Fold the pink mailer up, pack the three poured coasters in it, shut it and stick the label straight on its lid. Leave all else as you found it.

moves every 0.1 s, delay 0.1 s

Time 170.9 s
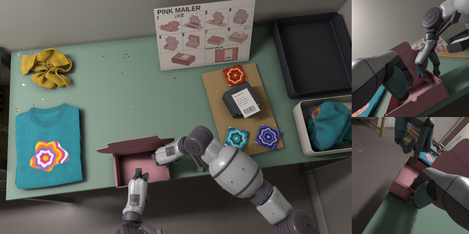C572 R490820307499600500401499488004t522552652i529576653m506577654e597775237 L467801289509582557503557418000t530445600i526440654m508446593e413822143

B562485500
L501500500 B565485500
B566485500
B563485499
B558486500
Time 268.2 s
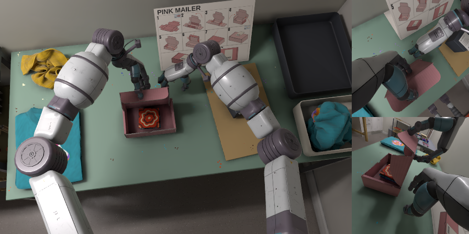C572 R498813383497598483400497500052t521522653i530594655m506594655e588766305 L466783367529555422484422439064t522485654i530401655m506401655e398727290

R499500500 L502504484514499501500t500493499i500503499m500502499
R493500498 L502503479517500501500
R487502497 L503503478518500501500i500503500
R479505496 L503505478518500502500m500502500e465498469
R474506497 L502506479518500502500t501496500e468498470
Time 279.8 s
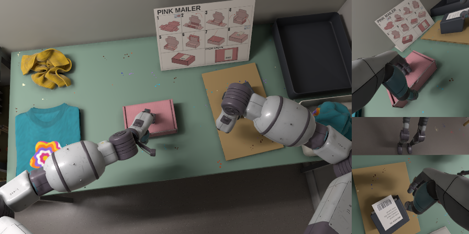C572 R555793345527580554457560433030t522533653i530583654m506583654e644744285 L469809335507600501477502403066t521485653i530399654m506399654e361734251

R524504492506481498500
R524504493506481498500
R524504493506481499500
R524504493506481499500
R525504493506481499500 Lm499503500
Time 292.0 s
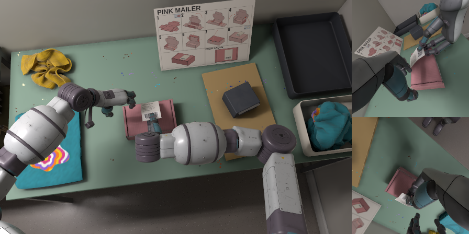C572 R475793341487542590506591458000t521547654i530563655m506564654e584763307 L441793353500600500412500453066t521485653i530399654m506399655e358720250

hold
Re497514493
Re494528485
R500501499e491535481
Re490534480
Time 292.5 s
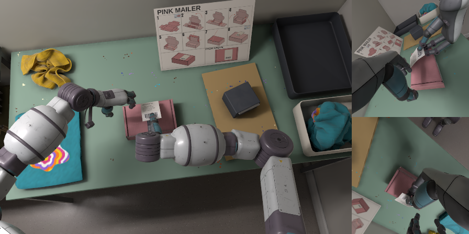C572 R475793341487543590506590458000t521547654i530563655m506564654e583769304 L442793353500600500412500453066t521485653i530399654m506399655e358720250

Re489533479
Re488531479
Re486530478
Re485530477
R501500500e484528476
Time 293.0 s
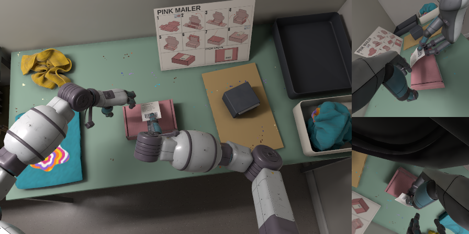C572 R475794341487543589506590458000t521547654i530563655m506564654e577785294 L441793353500600500412500453066t521485653i530399654m506399655e358720250

Re485525478
hold
hold
hold
hold
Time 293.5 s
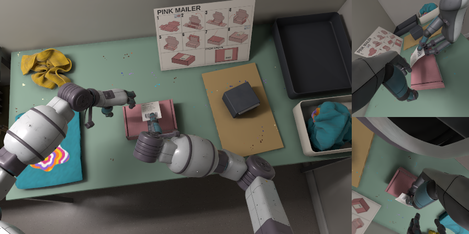C572 R475793341487542590506591458000t521547654i530563655m506564654e572795286 L441793353500600500412500453066t521485653i530399654m506399655e358720250

hold
R501507501500501500500e505496503 L505502502501501500500t500499500i500502501m500502500
R501514503e511492507 L510504504t500495500i500505501m500505500
R502517503498501500500e510494505 L515506506500502499500t500492500i500508500m500508500
R501515501497500500500e505500500 L518508507500503499500t500490500i500510500m500510500
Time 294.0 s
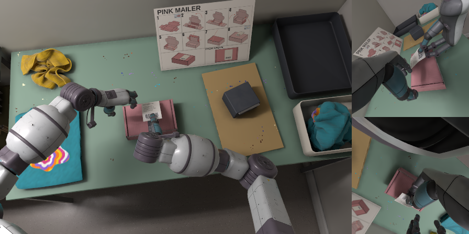C572 R476797342488542590506591458000t521547654i530563655m506564654e574793287 L444794354500600500411500454060t521482654i530402655m506402655e359721252

R501512498497500500500e501504496 L519508508501503499500t500489500i500510500m500510500
R500511496497500499500 L518508507501503499500t500490500i500506500m500505500
R500509496497500499500 L515506506501503499500t500497500i500506500m500505500
R500509496497500500500 L512505504501502499500t500497500m500504500
R501506498498500500500 L507503503t500497499i500504499m500502499e503499504
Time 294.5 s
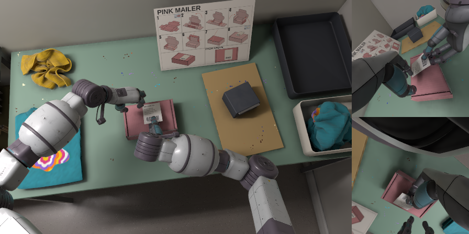C572 R476803340489547588507588453000t521547654i530563655m506564654e575794286 L453798358502600501409502459035t521470654i530415655m506414655e364724258

Rt501511496i499494497m500497499 Lt501489498i500507498m500503499
Lt500499500i500501500m500501500
Lt500496499i500502500m500502500
Lt500504501i500497501m500500501
hold
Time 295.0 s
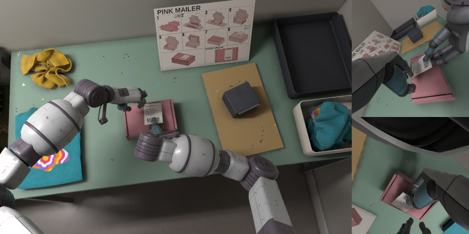C572 R476804340489548587507588452000t521547653i530563655m506564655e575795285 L454799358502600502409503459027t522465653i530418654m506417655e364724259

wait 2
R501500500500499500500
R502500500499498500500
R502500500499497500500
R502500500500497500500
hold
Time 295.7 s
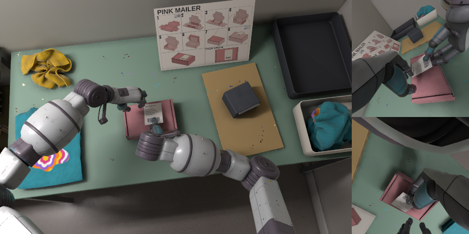C572 R477804340487549586508587452000t521547653i530563655m506564655e577794286 L454799358502600502409503459030t522467653i530417655m506417655e364723259

hold
hold
hold
hold
hold
L513503501
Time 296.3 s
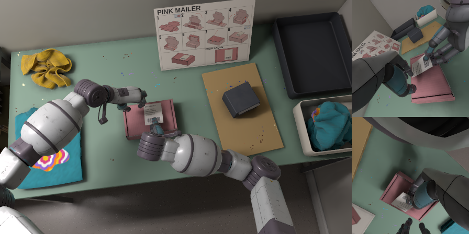C572 R477804340485549586508587452000t521547653i530563655m506564655e577794286 L454799358502600502409503459030t522467653i530417655m506417655e364724259

L528506502
L541509502e517503521
R501500501 L544510503e519502523
L533513502e516504518
R500500501 L517516500e510507510
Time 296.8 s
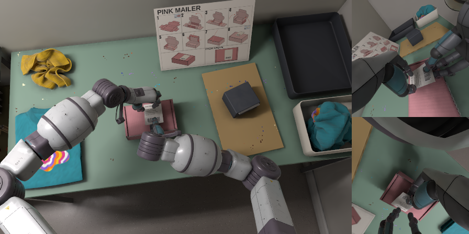C572 R477804340486549586508587452000t521547653i530563655m506564655e577794286 L471802359502600501409502459030t522467653i530417655m506417655e371725267

L505516500
R499500501 L501515500
L499514500
R501500501 L499513500
L499512499t499500500
